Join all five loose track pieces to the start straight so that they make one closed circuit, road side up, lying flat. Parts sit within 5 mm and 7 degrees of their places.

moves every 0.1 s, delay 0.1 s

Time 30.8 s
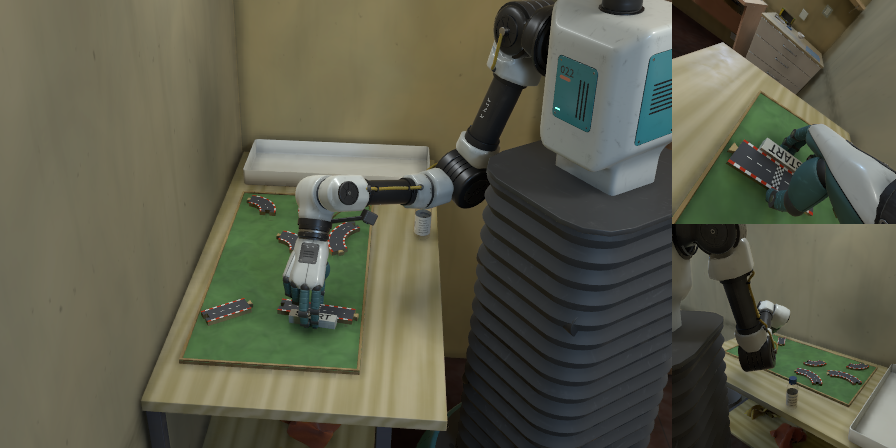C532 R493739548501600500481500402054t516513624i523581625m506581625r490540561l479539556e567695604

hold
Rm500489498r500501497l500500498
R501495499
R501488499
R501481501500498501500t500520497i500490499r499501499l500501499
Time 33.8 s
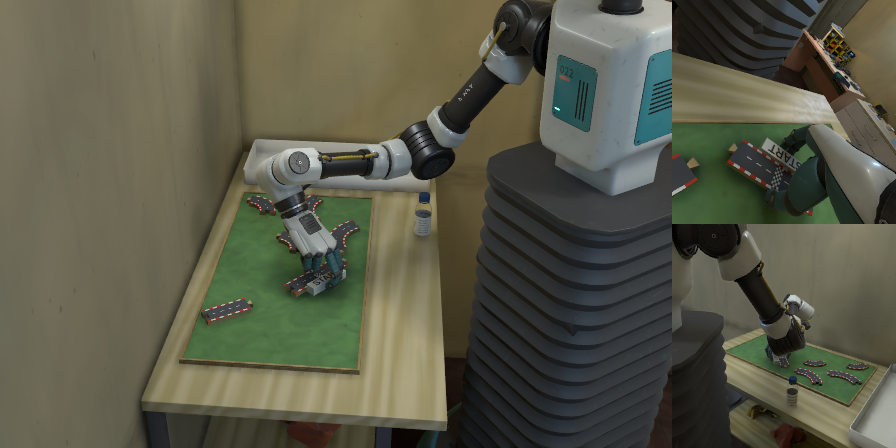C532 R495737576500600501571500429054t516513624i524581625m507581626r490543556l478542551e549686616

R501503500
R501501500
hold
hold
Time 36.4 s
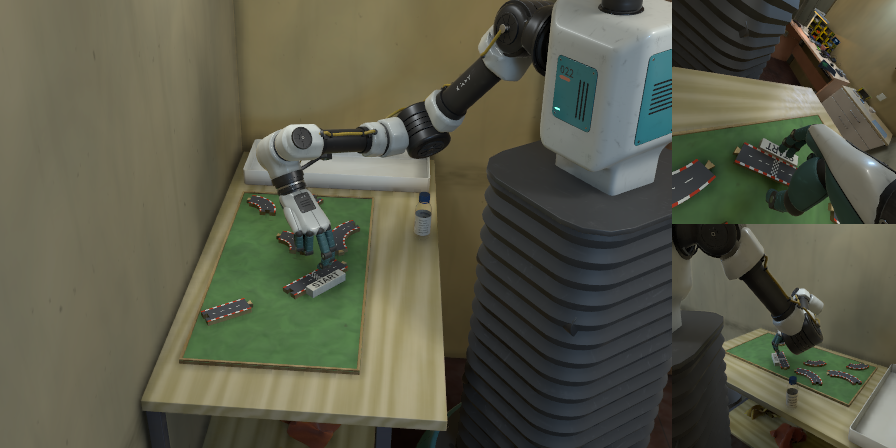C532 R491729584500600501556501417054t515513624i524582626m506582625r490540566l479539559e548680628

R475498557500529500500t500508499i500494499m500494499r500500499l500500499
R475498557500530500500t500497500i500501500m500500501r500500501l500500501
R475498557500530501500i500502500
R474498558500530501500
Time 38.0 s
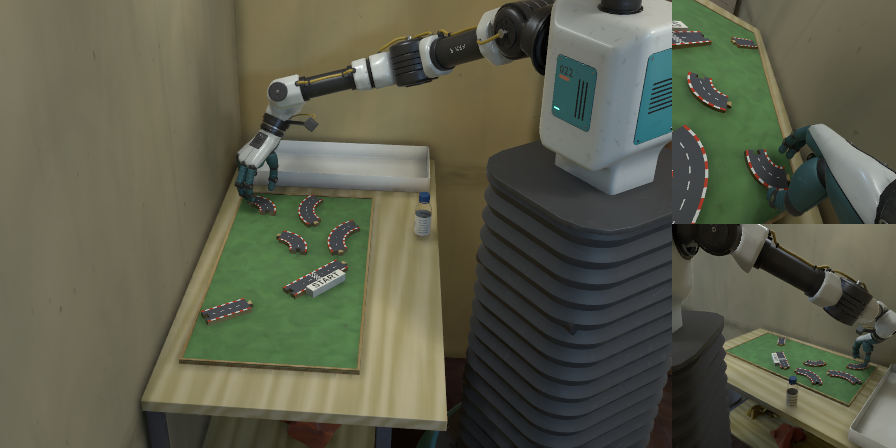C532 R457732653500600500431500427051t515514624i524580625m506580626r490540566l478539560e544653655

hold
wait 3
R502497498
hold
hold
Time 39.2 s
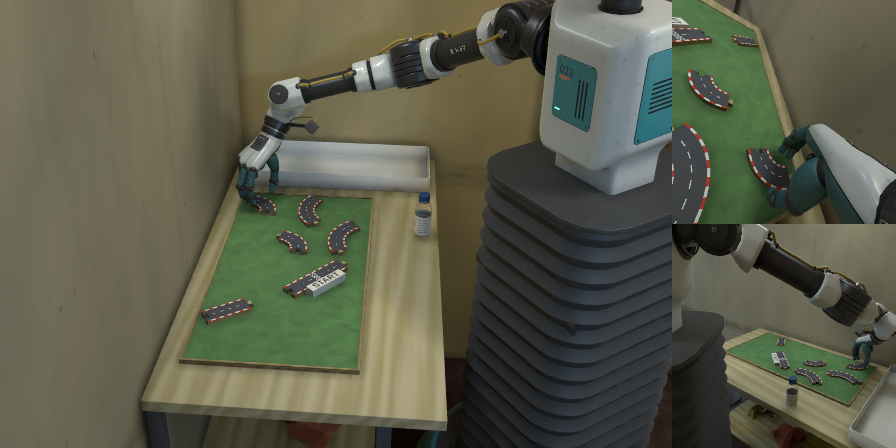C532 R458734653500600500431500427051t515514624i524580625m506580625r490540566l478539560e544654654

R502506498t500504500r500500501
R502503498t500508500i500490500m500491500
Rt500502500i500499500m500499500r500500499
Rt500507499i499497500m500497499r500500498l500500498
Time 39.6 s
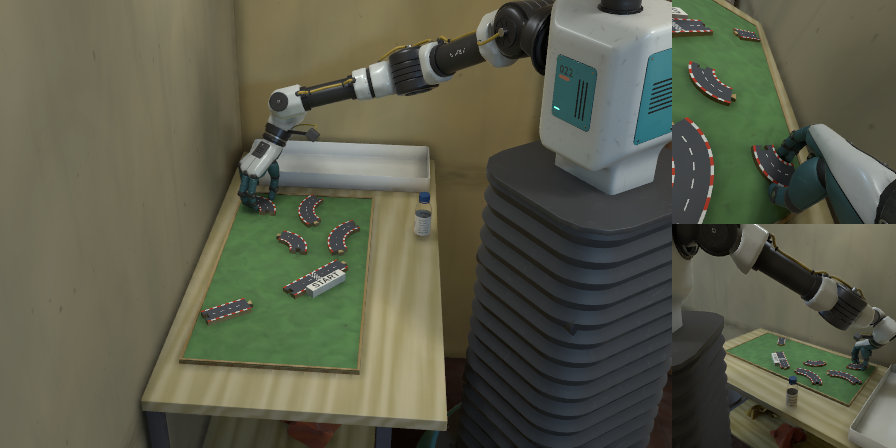C532 R458738653500600501431500428038t515521624i524574625m506573625r490540567l479539560e543656652

Rt501514497i499495499m500495498r500500497l500500497
R501497499t501517496i499492498m500493498r500500497
R501491499m500493498r500500497l501500497
R501484499t501516496i499490498m499491498r500500497
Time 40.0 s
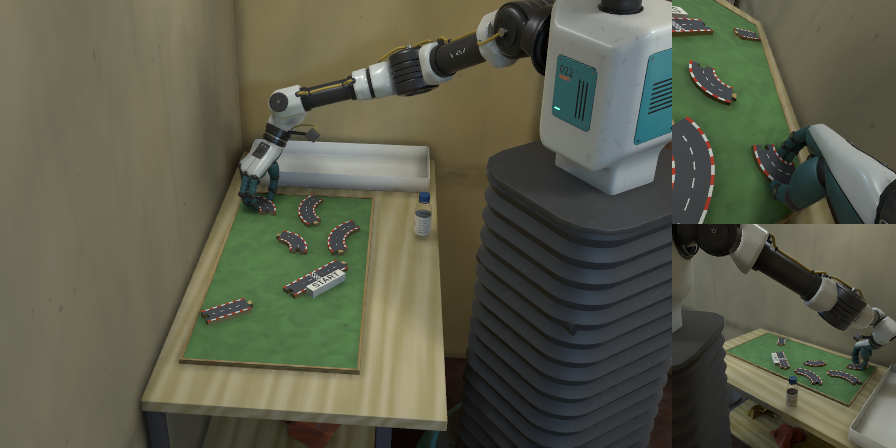C532 R458738653500600501431500428033t515524624i523572625m506572625r490540563l479539557e543657652

R502479496500503500500t501514497i500492499r500500497l501501498
R501478491500507500500t502515496i500493499m500493498r500500497l500500498
R501481482500512500500t502516496i500493499l500500498
R501486474500516500500t502517496i499493499m500493499r500501497l500500498
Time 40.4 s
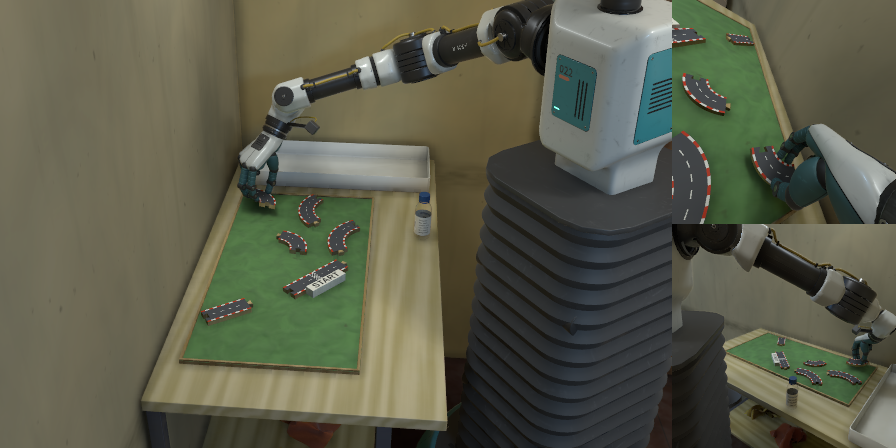C532 R458731652500600501427501432027t515527623i523569625m506569624r490540560l479539554e546651658

R501491468500519500500
R501494465499519500500t502517495i499492498m499492498l500501499
R501497464499519500500
R502498464499519501500t503517495r499501499l500501499
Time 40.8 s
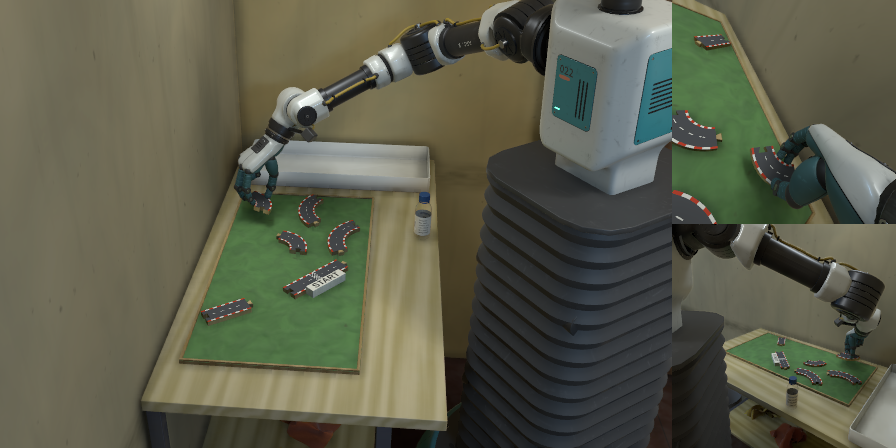C532 R458729640501600501413501450026t515527624i523569625m506569625r490541557l479540552e551647663

R502498462500522501500
R502498458500525501500
R502498453500528500500t503518495r500502499l500501499
R503498449500531500500
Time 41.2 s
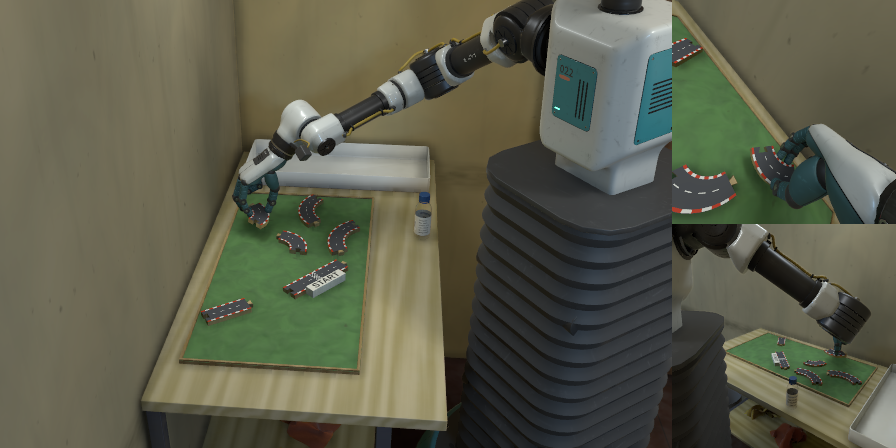C532 R459729625500600500402500478026t515527624i523568625m506569625r490542556l478541551e556660659

R503498447501533501500
R505498446501534501500
R506498446501534500500
R508499448501534500500
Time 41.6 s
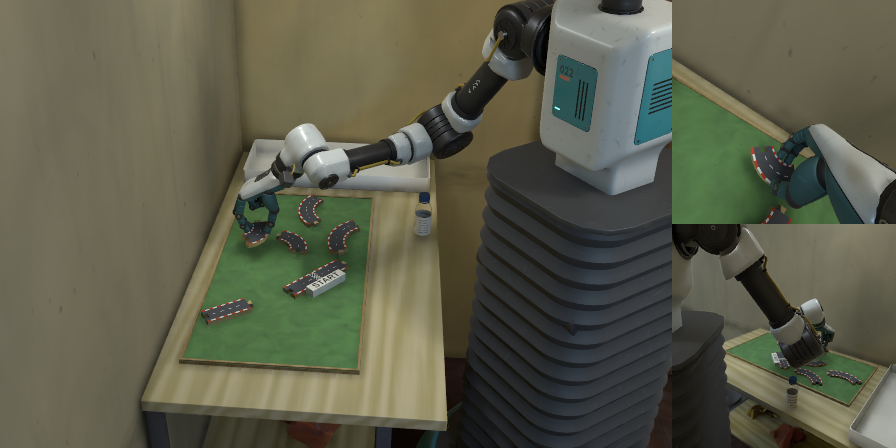C532 R461729605500600500402500521026t515527624i523568625m506568625r490543556l478542550e560683635

R509500449501534500500
R510500450500534500500t502517495i500493499m500493498
R511499451500533500500
R512498453501533500500
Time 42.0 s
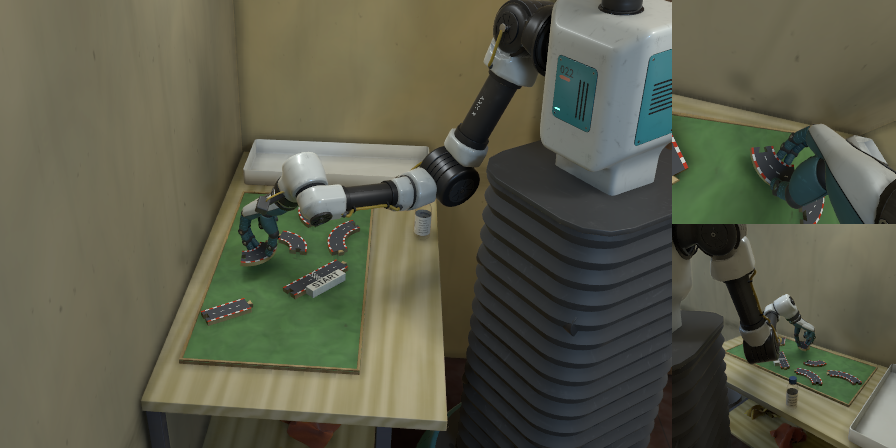C532 R465729586500600500421500562026t515527624i524568625m507568625r490543556l478542550e560693602

R513498456501533500500t502515496i499494499m499494499
R512498459500534500500t502514496
R512500465500532500500
R510503472500529500500t502513496i499495498m500495498
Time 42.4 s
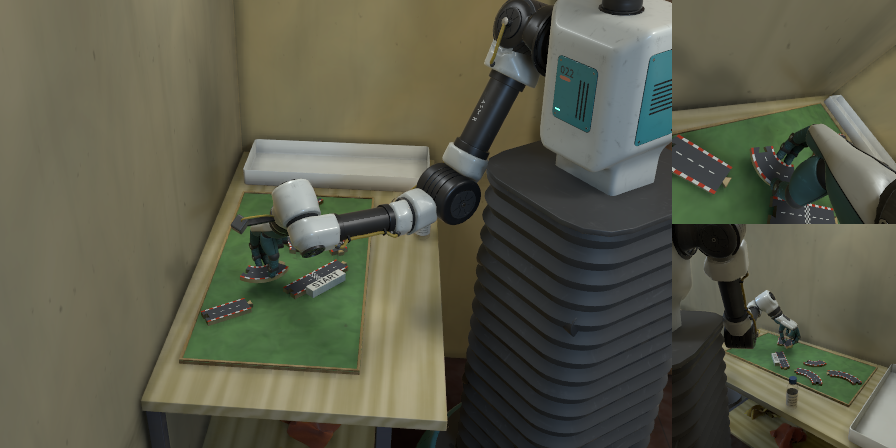C532 R469729569500600500455500589027t515527624i523569625m506569625r490543556l478542550e556690578

R508506480500523500500t502512497i500495499
R506507487500517500500
R504507493500510500500t502516496i500494499m499494499
R503507496500505500500t502516495
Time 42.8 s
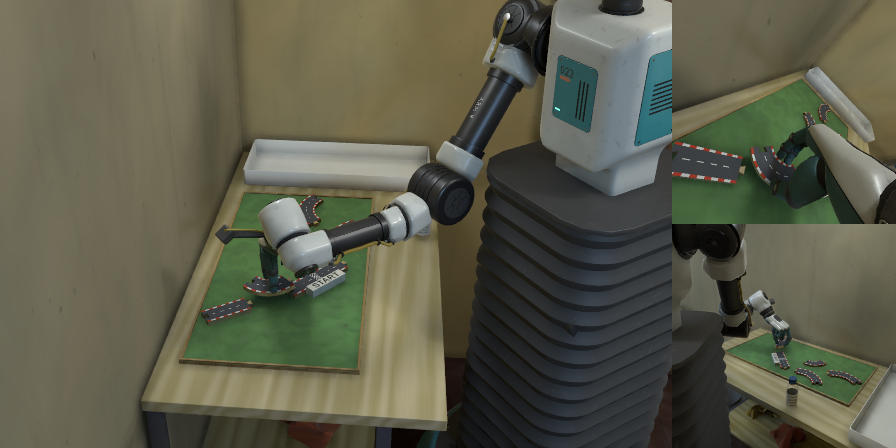C532 R472732562500600501483499598027t515527624i524569625m507568625r490543556l478542550e552684568

R502506498t502517495i499492498m499493498
R501504499t502515496i499493499m500493498
Rt502514496
R501500500m500494498
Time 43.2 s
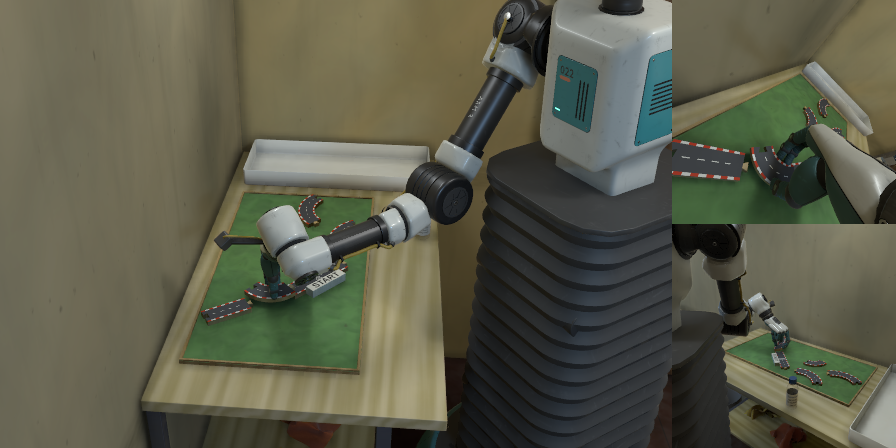C532 R472734561500600501485499599027t515527624i523568626m506569625r490543556l478542550e551683567

R501499500t502513497i499494499
Rt502512497i500495499m499495499
R501498500500501500500t501511497
Rm500496499
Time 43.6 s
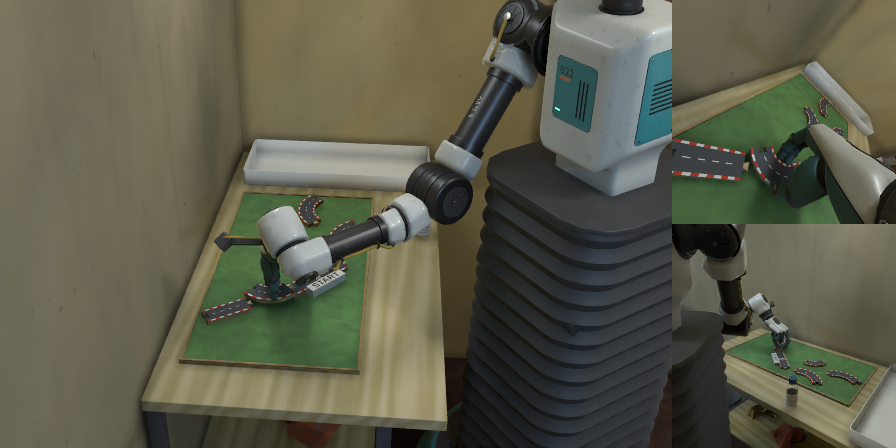C532 R472735561500600501485500599027t516527624i523568626m506568625r490543556l478542550e551683567

Rt501510498i499496499
hold
Rt502509498
Ri500497499m499497499l500500501
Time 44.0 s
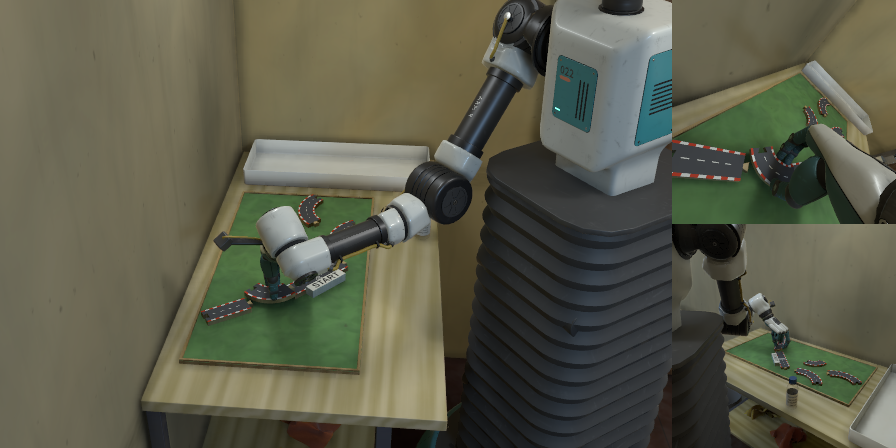C532 R472735561500600500486500599027t515526625i523568626m507568625r490543556l478542550e550683567

R500498500
Rt501509498r500500501
Rt501511497i500496499
Rt501512497m500496499
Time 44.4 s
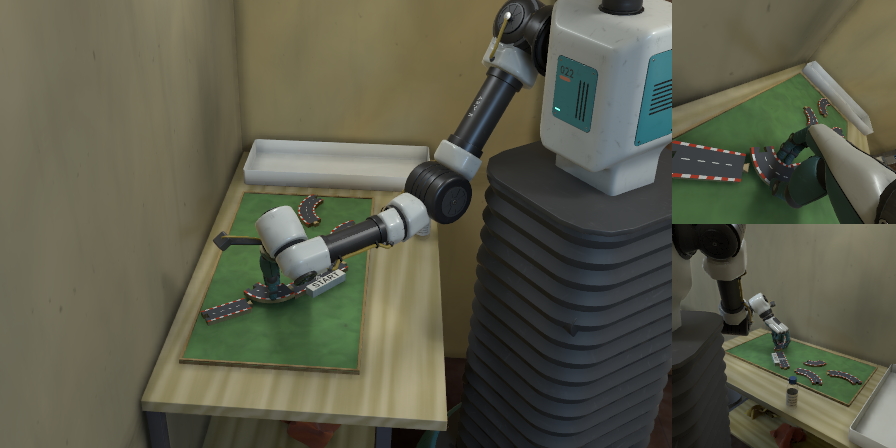C532 R472735561500600500486500599027t516526625i523568625m506568625r490543556l478542551e550683567

Ri500495499r500500499
Rt501513497m500495499
R501497501498500500500
R501496502496499500500t501512497i499495499
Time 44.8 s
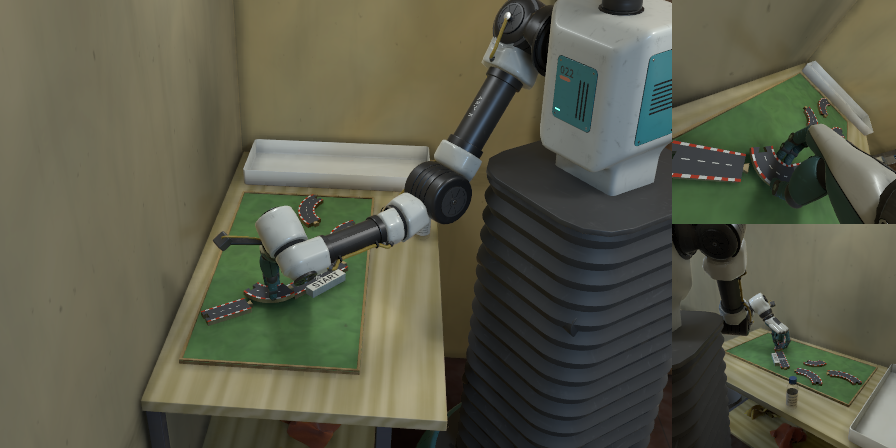C532 R472735561500600500486500599027t516527624i524569625m507569626r490543556l478542551e550683567

R501495504493500501500t501511497
R501496504491500501500t501510497m500496498
R501496504492500500500i500496499
R501497503494500500500m500496499
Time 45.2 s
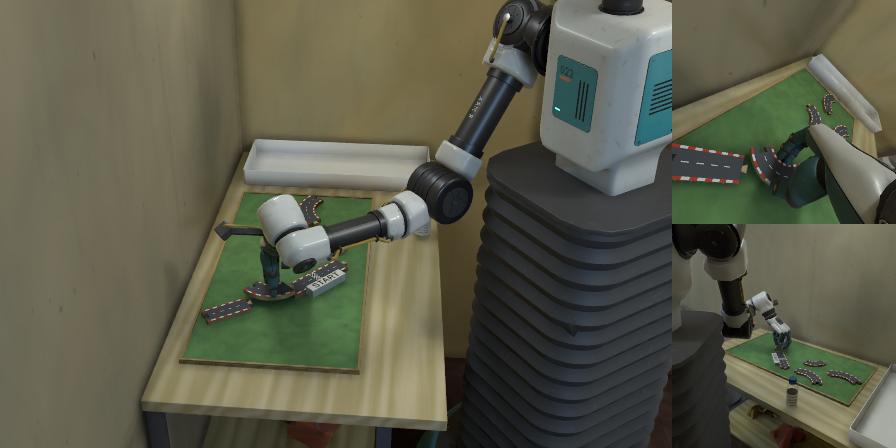C532 R472734562500600491486509599027t515527624i523568625m507568625r490543556l478542551e551685570

R501498501496500500500t501513497i499495499m499495499
Rt502517495i499493498m499493498
R501498500
Rt502516496i500493499
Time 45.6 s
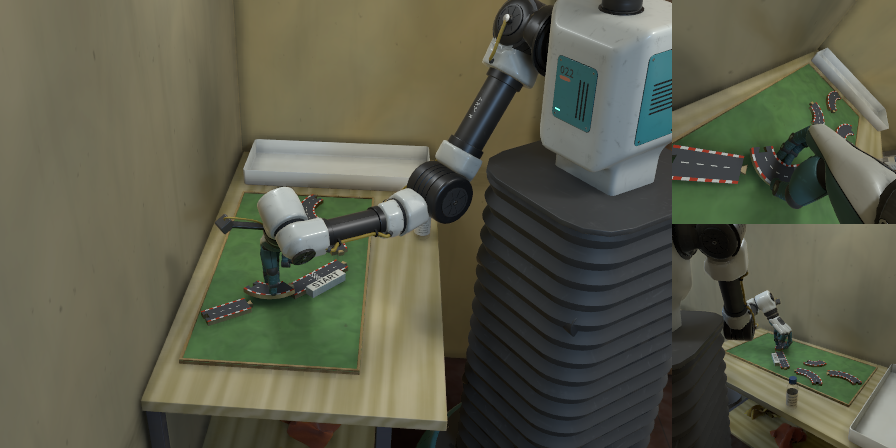C532 R472734563500599486486514598027t515527624i523568625m506569625r490543556l478542551e552686572

hold
hold
Rt502514496i499494498m500494498
Rt502512497i499495499m500495499
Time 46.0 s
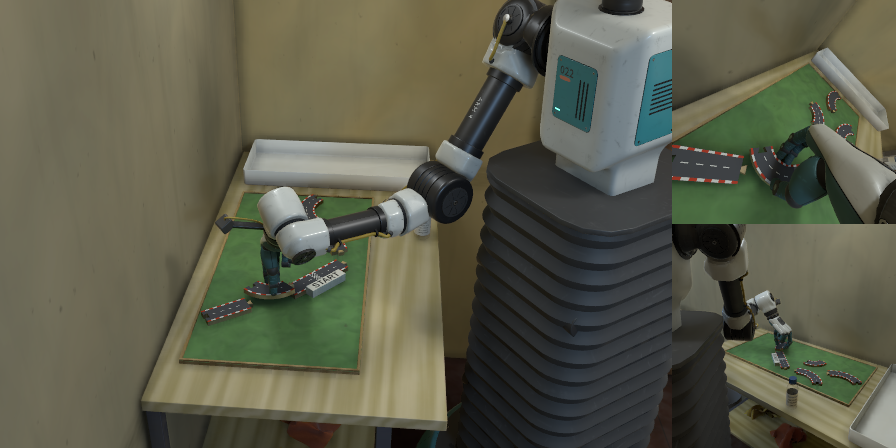C532 R472734563500599486486514598026t515527624i524568626m506568625r490543556l478542551e552686572

R501500499500501500500t502510497i499496499m500496499
R501501499500502499500
R501502499i500496499
R501501500t501513497i500495499m499495499
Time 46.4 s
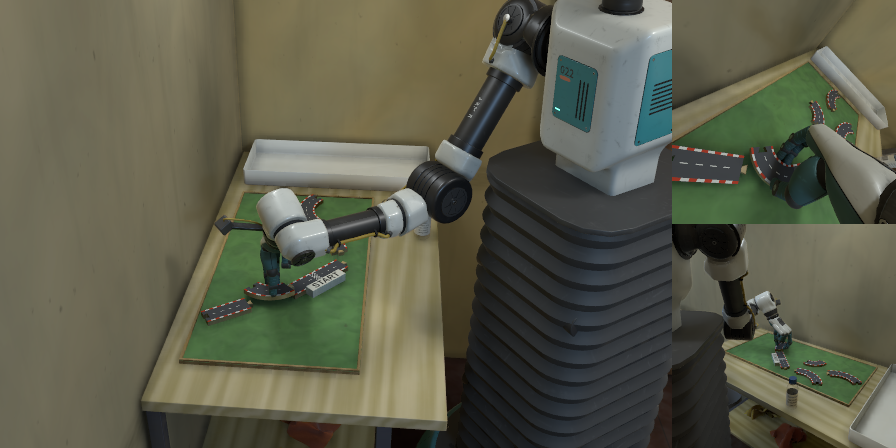C532 R472734563501599486487514598027t516527624i523568626m507569625r490543556l478542551e551686572

R501502500t501515496i500494499m499494498
R501502500t502516496
R501502500t502514496
R501502500
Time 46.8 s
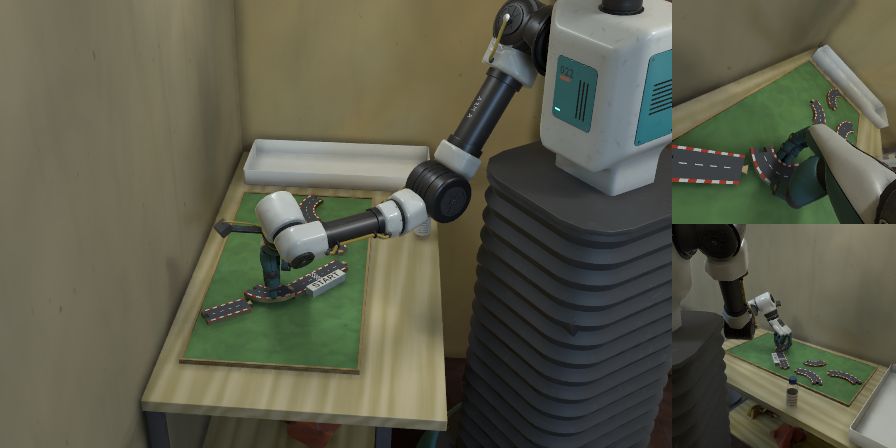C532 R472736563501599486487514598027t515527624i524569626m506569625r490543556l478542551e551685572

R501503500t502513497
R501503500i499495499m500495499
Rt501512497
hold
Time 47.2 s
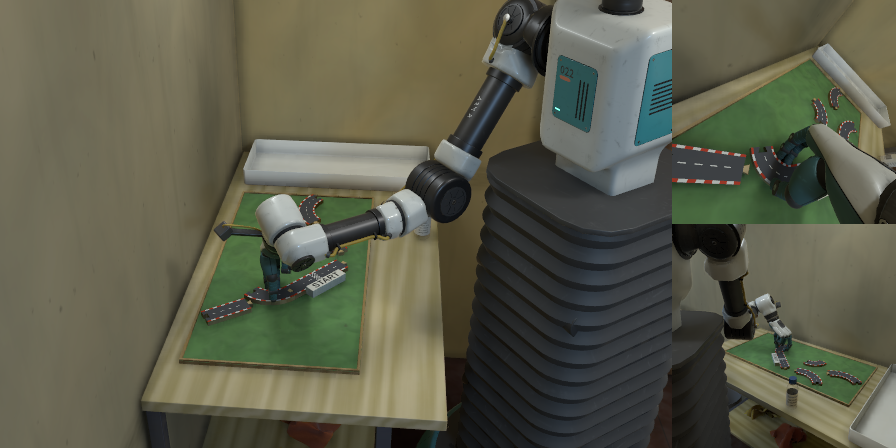C532 R472737563501599486487514598027t515527624i523568626m507569626r490543556l478542551e551685572

Rt501511497i500496499
Rt501510498m500496499
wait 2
Rt501508498i499497499m499497499
Rt500503500i500499500m500499500
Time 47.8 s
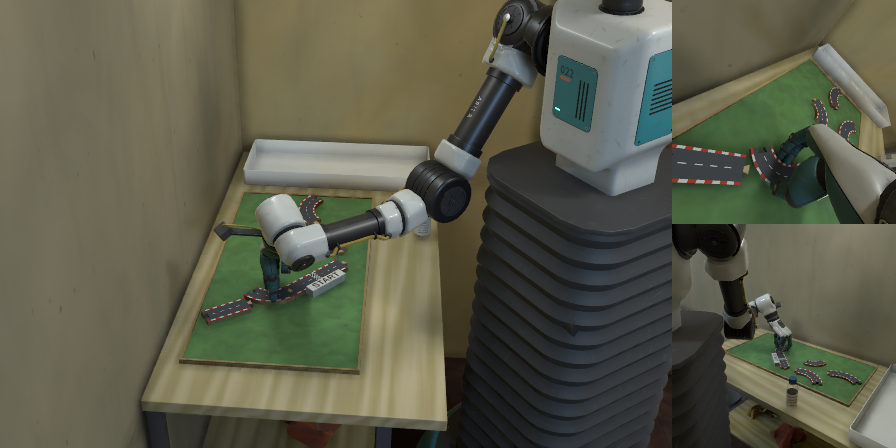C532 R472737563501599486487514598027t515527625i524568626m507569626r490543556l478542551e551685572

Rt500499500i500501500m500501500
R502498500t500497500i500503500m500503500
Rt500495500i500505500m500505500
Rt500489500i500508500m500508500r500499504l501498502
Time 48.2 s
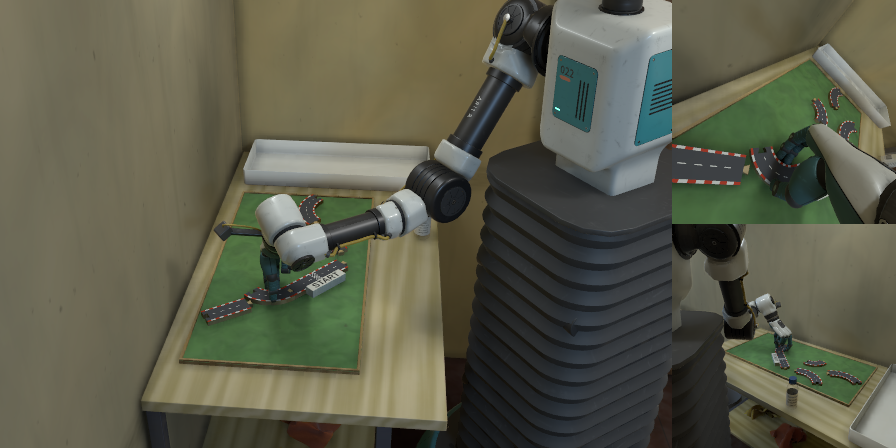C532 R472737563501599486487514598029t515526625i523570626m507570626r490543556l478542551e551685572

Rt500489500m500506500l500499502
Rt500494500i500503500m500503500r500498507l501498506
Rt500499500
Rt500502500r500500503l500500503
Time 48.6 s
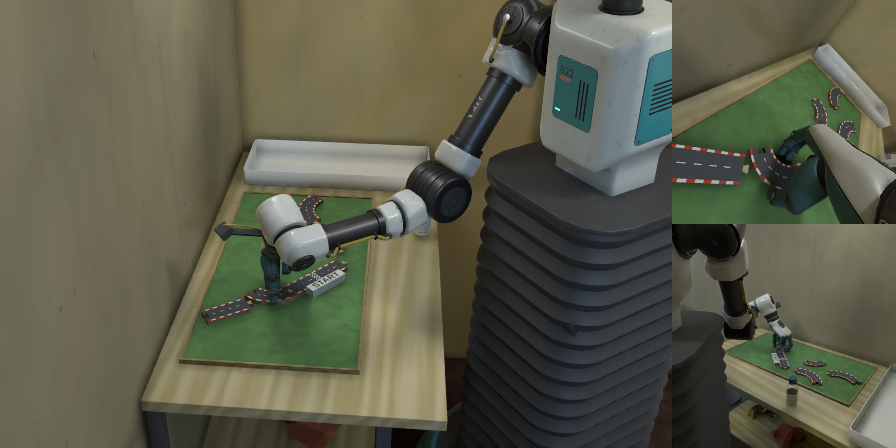C532 R472737563501599486487514598048t515515625i523577626m507577626r490541561l478540554e551685572

Rr500500502l500500502
Rr500500502
R501496499
R501491499r500499501l501500501
R501484500501500501500t500497500i500503500m499503500
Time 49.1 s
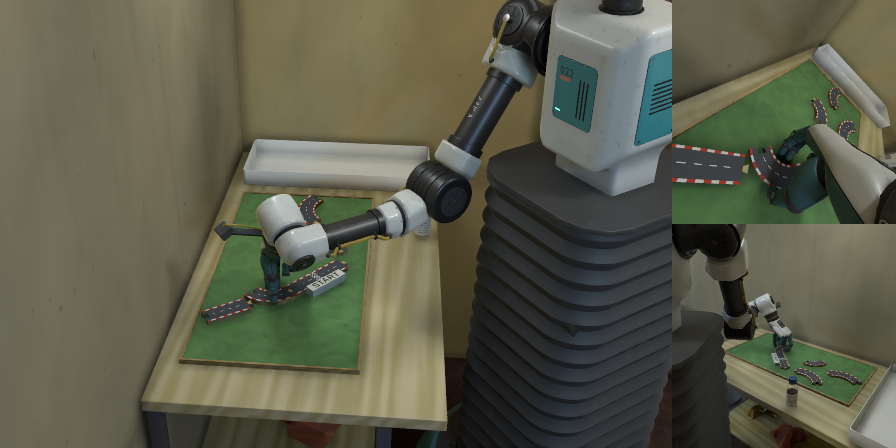C532 R472737563501599486487514598046t515517625i523577626m507577626r490541565l478539559e551685572

R502480502502498501500
R504479505503495500500
R509485513503491500500
R514491523503486500500
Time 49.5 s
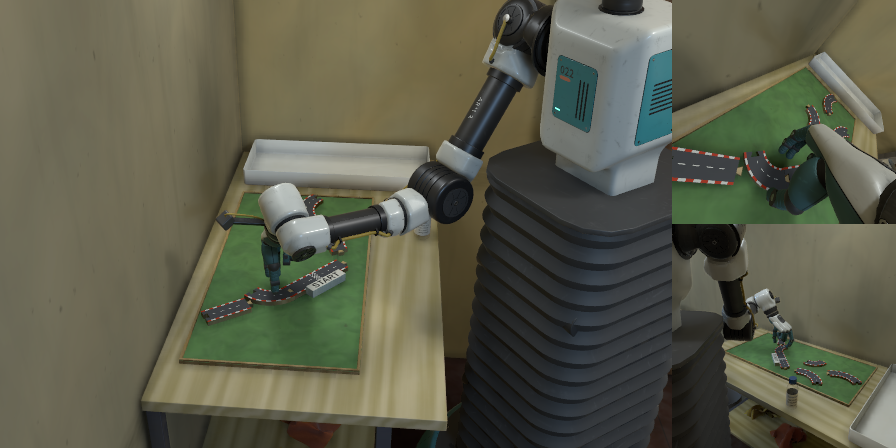C532 R473730564501599489483511598051t515514625i523580626m506580626r490540566l479539559e552686572

R521497534503481501500
R526498542503477501500
R529499546503475501500
R529498547503475501500
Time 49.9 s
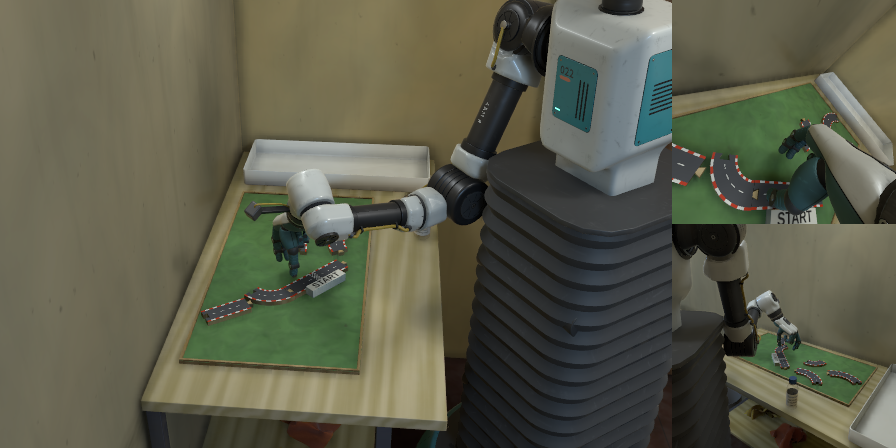C532 R480729578502600493459508591051t515514625i523580626m506580626r490540566l479539559e562693583

R528499546503475501500
R528499546502476502500
R529499547502475502500
R529498547502475502500
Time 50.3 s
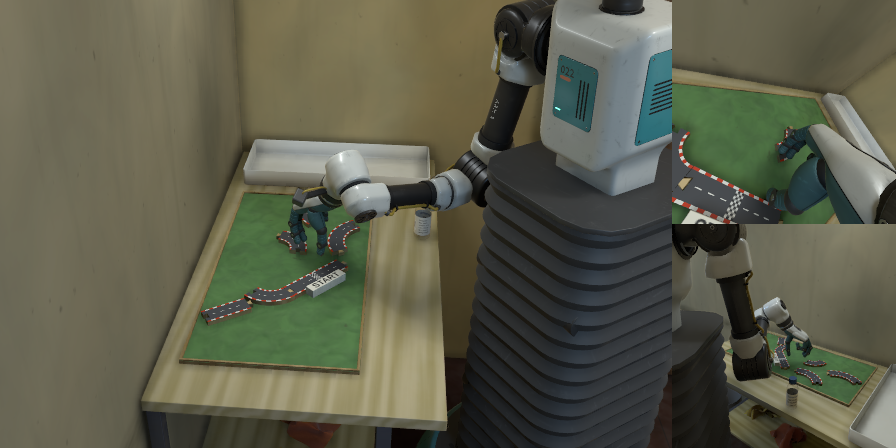C532 R490730596502600497432504573051t515514625i523580626m506580626r490540566l479539559e577697608

R527498544502475502500
R525500541502476502500
R521504532502478502500
R517508523501480502500
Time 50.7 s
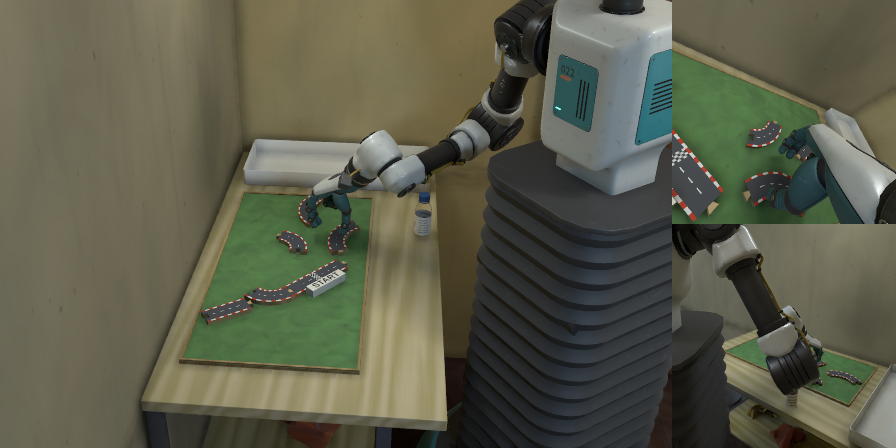C532 R500730614500600500412500547051t515514625i523580626m506580626r490540566l479539559e588682645

R510508513501486502500
R506505506501492502500
hold
hold
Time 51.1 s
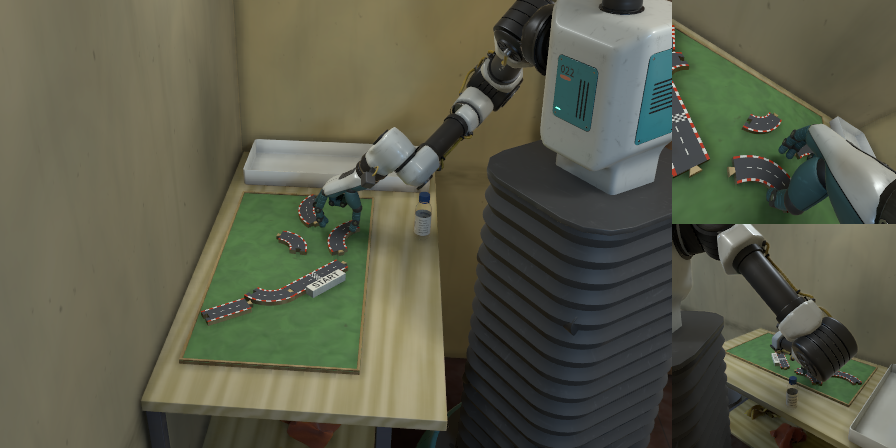C532 R503732619497600501405497531051t515514625i523580626m506580626r490540566l479539559e589666661

hold
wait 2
R499500499
R498500499
hold
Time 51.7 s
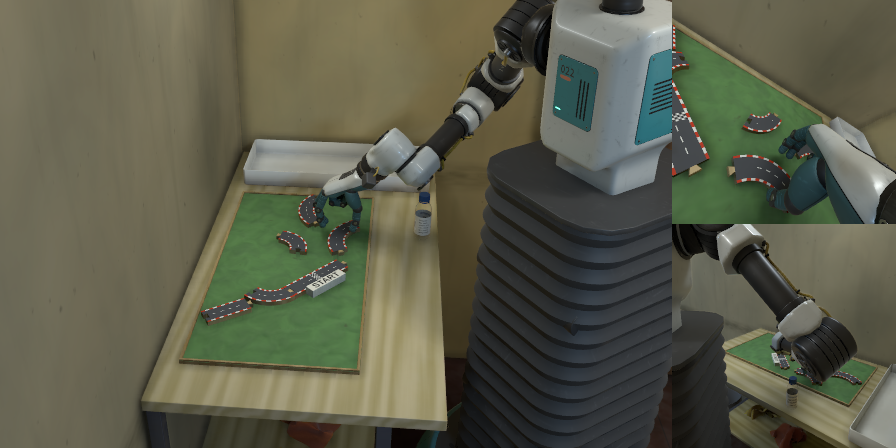C532 R503733619497600501405497531051t515514625i523580626m506580626r490540566l479539559e589666661

hold
R500499499
hold
R500502499
R500508499
R500513498t500501500i500498500m500498500
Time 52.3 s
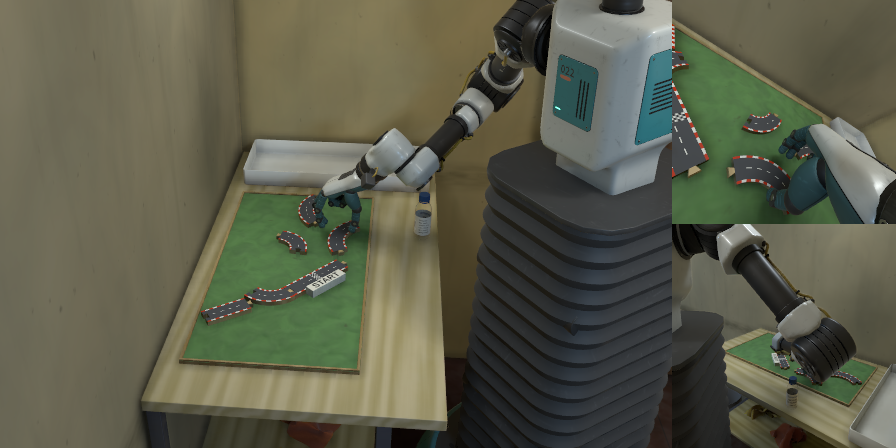C532 R503733619497600501405497531051t515514625i523580626m506580626r490540566l479539559e589667661

R501513498
R501510499t500506500i500495500m500494500
R500506499t500505500i500495500
R499503499t500501500i500499500m500499500
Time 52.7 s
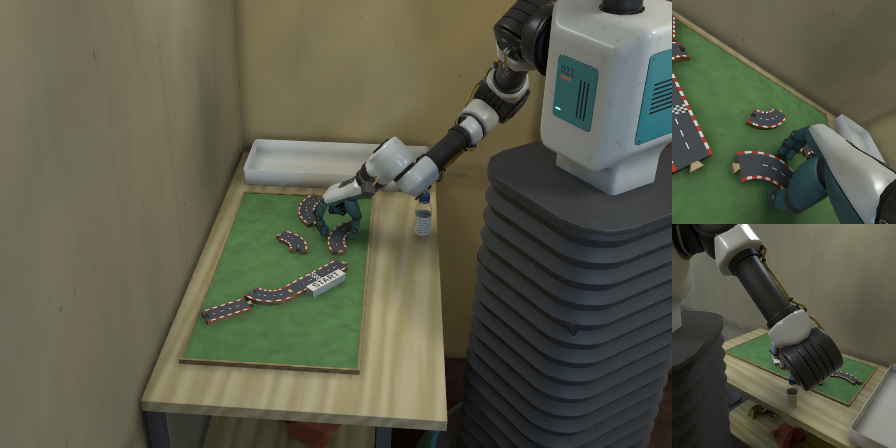C532 R503738619497600501405497531047t515516625i523578626m506577626r490540566l479539559e593672657

Rt501507499i500497499m500497499r500500499
Rt502514498i500494499m500494498r500500497l500500498
Rt502520496i499491498m500491497
Rt501514497i500494499m500494498r500500497l501500497
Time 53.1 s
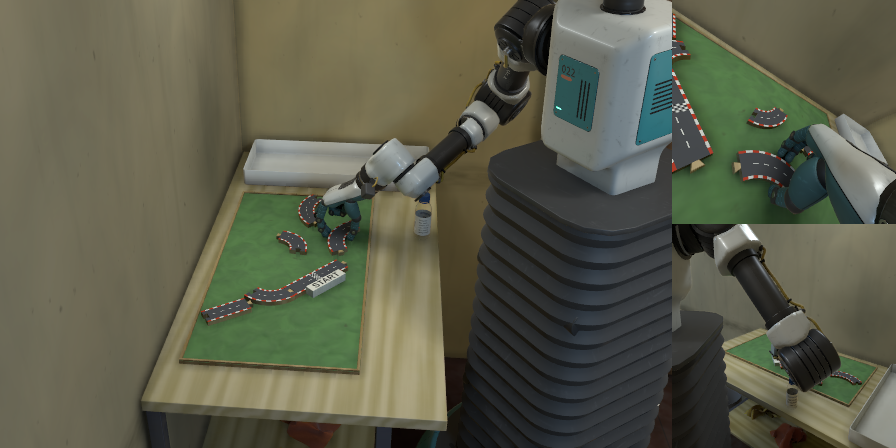C532 R503738619497600501405497531037t515521624i523572625m506572625r490540565l479539559e593672656

Rt501515497i500494499m500493498r500500497
Rr500500497l501501498
Rt501516496i499492499m500491498r500500497l500500498
Rt501517496r500500497l500500498
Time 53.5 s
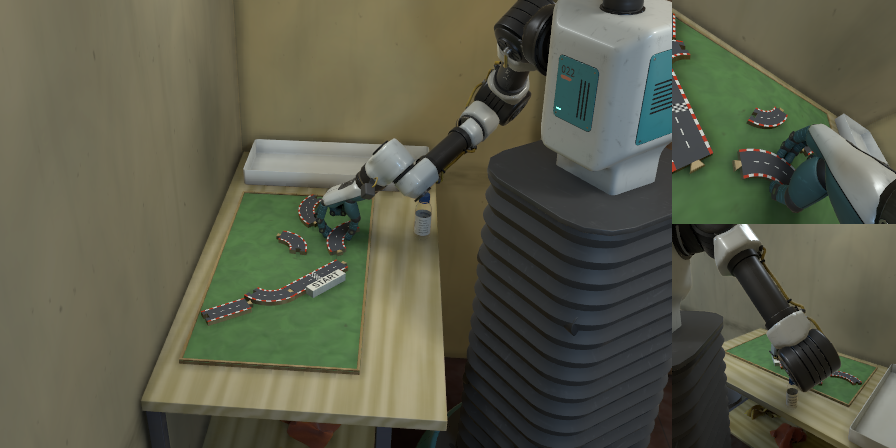C532 R503739619497600501405497531033t515523624i524571625m506571624r490540561l479539556e593672656

Ri499492498l500500498
hold
Rr500501498l500501498
R500495500
R500488499
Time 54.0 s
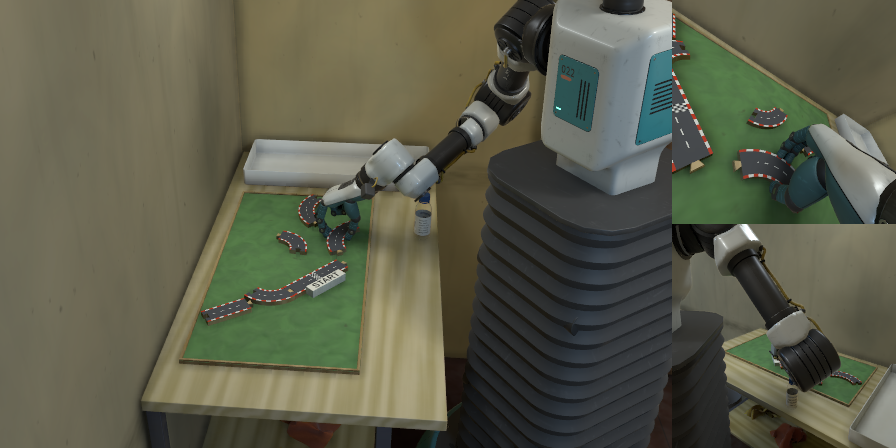C532 R503739619497600501405497531032t515523624i523570625m506570625r491540557l479540552e593672656

R498481497r499502499l500501499
R494479494501499500500
R485481487501497500500
R476485480500495500500
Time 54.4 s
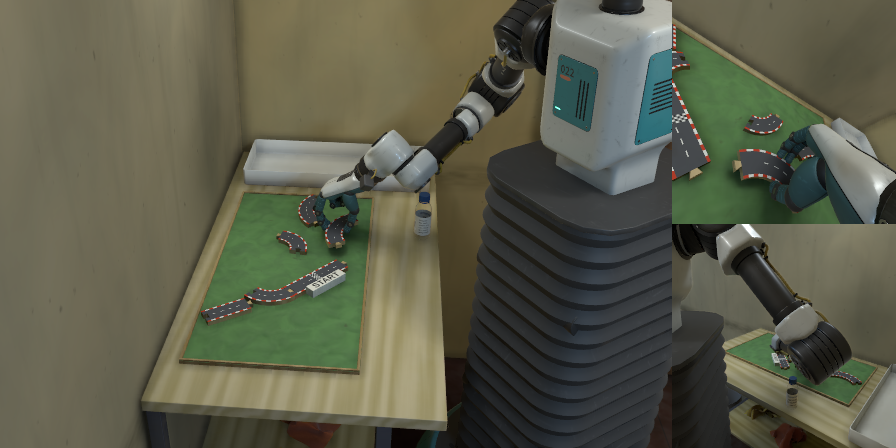C532 R502733618497600501405497530032t515523624i523570625m506570625r490542556l478541551e590669659

R465490472500493500500
R457495466500492500500
R452497461500492500500
R451498460500492500500
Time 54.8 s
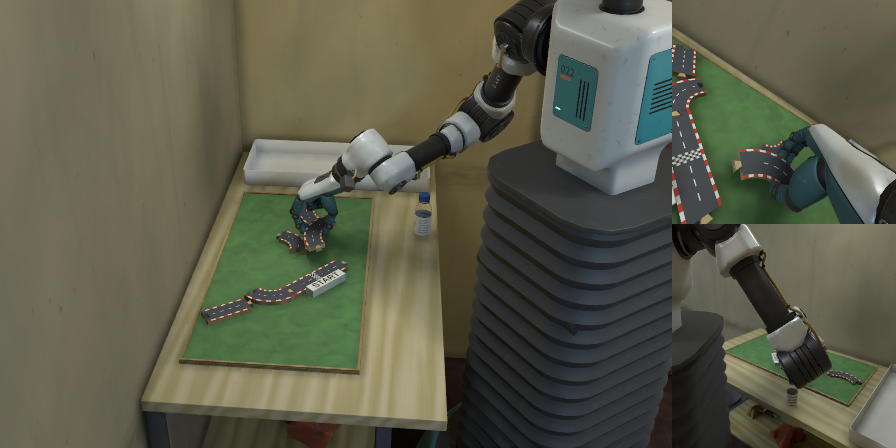C532 R488730607497600501402497522032t515523624i523570625m506570625r490542556l478541551e583679649

R451498460500492501500
R451498461500491501500
R454498463500491501500
R459498467500492500500
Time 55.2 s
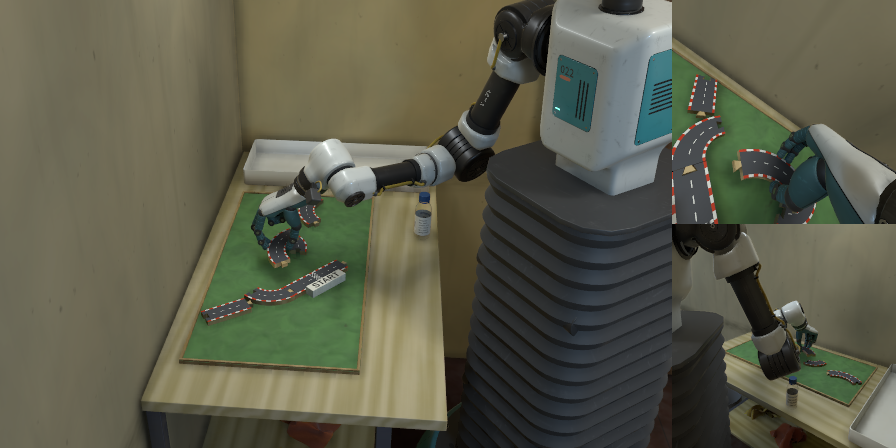C532 R470730592497600500401497511032t515523624i523570625m506570625r490542556l478541551e571691625

R467501472500493500500
R474503478500494501500
R483506486500495501500
R489506491
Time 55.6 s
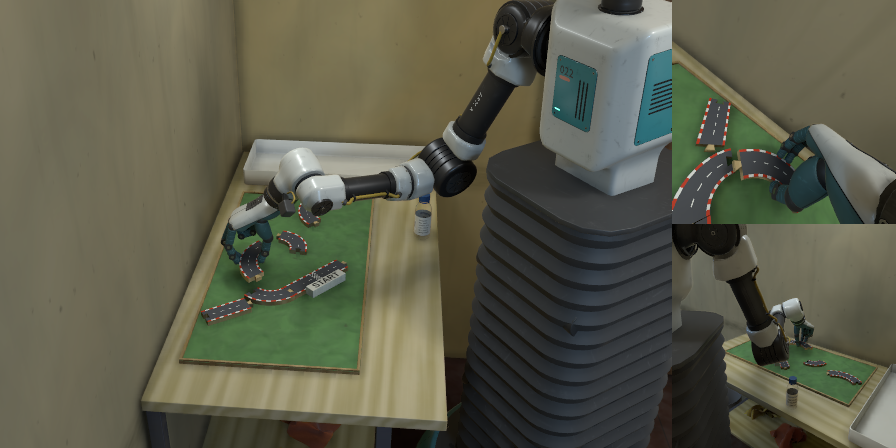C532 R457731581497600500400497501032t515523624i523570625m506570625r490542556l478541551e559692610

R495506495
R498506498499499500500
R500504499
R501503500
